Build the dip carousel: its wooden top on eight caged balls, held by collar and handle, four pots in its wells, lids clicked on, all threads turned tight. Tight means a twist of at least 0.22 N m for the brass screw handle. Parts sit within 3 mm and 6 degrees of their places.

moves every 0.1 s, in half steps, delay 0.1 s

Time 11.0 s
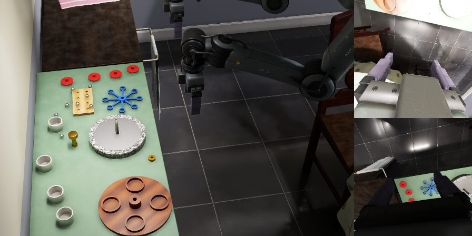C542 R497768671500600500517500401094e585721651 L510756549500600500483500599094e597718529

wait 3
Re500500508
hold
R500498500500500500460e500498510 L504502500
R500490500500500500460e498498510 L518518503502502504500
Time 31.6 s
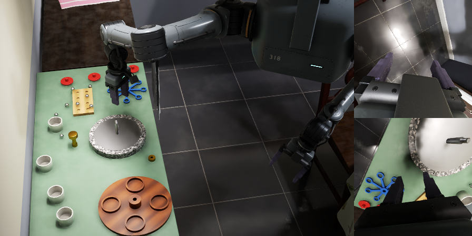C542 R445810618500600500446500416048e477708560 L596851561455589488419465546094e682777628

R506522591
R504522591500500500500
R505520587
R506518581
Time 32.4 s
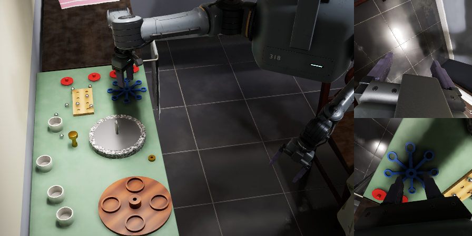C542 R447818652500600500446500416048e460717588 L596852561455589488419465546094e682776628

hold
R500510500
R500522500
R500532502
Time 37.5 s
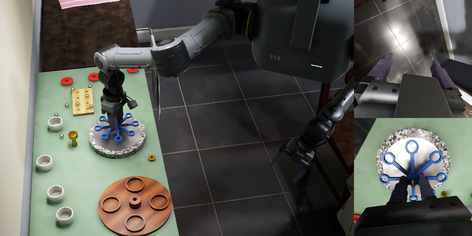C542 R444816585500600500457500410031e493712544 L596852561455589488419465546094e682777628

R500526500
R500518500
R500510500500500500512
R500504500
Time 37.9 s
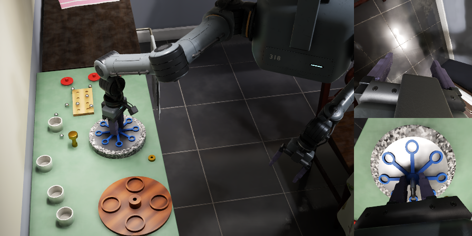C542 R444821585500600500456500410031e492715544 L596852561455589488419465546094e682777628

hold
hold
hold
hold
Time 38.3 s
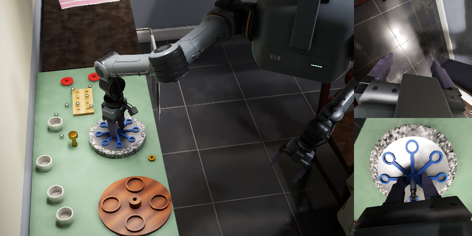C542 R444822585500600500456500410043e492715544 L596852561455589488419465546094e682777628

R500498500
R493490507
R484482520500500500485e482488514
R467484543e463492530
R453490565e445506548
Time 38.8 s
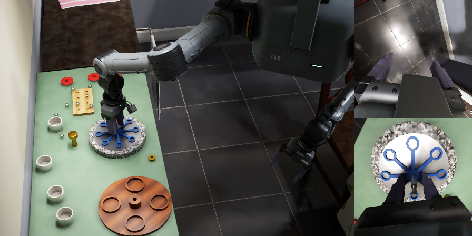C542 R442820587500600500457500410043e491714546 L596852561455589488419465546094e682777628

R446498577e438512558
R443500578e439514562
R441502578e441510568
R441502578e444514571
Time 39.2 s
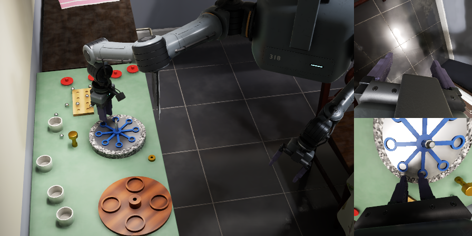C542 R430819603500600500456500410028e478715558 L596851561455589488419465546094e682776628

R444502576e450514573
R448502571
R460502554
R472500537
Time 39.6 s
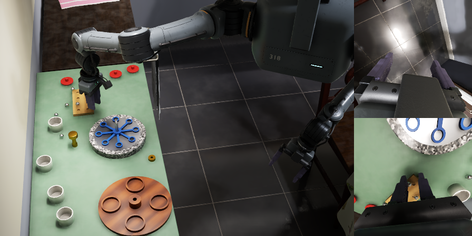C542 R418819619500600500456500410028e466718574 L596852561455589488419465546094e682776628

R488500517
R497500506
hold
hold
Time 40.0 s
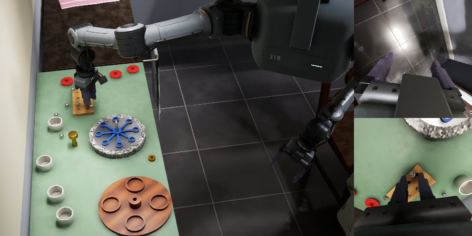C542 R414819624500600500456500410028e464719580 L596852561455589488419465546094e682777628

R502516500
R502532500
R502534502
R500530502
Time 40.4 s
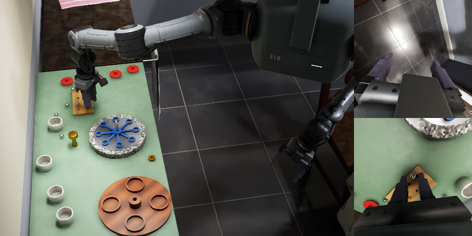C542 R414823624500600500457500410028e463721580 L596852561455589488419465546094e682777628

R500518500
hold
hold
R500500500500500500482
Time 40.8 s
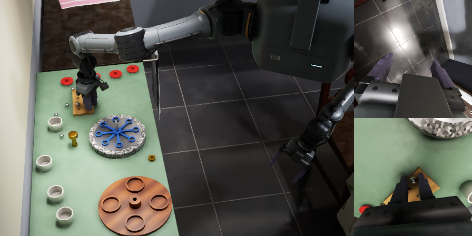C542 R415827625500600500457500410028e463724581 L596852561455589488419465546094e682777628

hold
hold
hold
hold
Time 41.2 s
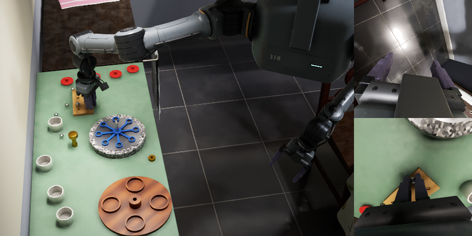C542 R415827625500600500457500410015e463724581 L596852561455589488419465546094e682777628

hold
R500498498
R503488492
R508478481
R520476460
R531480437
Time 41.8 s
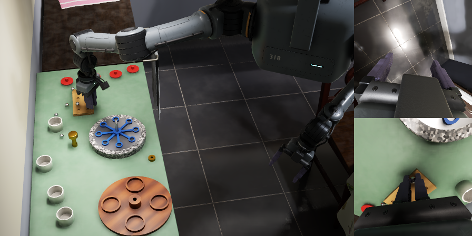C542 R417823620500600500456500410015e465721576 L595852561455589488419465546094e682777628

R538484424
R541486420e543474432
R538488424
R535490431
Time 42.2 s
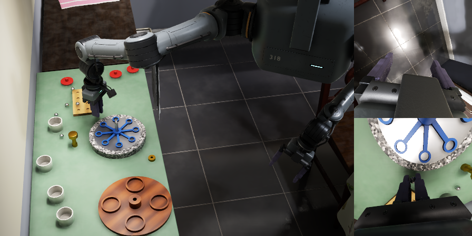C542 R425820605500600500456500410015e472717564 L596852561455589488419465546094e682777628

R528496447
R518502464
R508502485
hold
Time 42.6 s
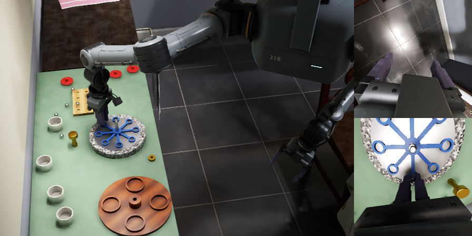C542 R430819595500600500456500410015e480715555 L596852561455589488419465546094e682777628

hold
hold
R500510500
R500518500500500500510
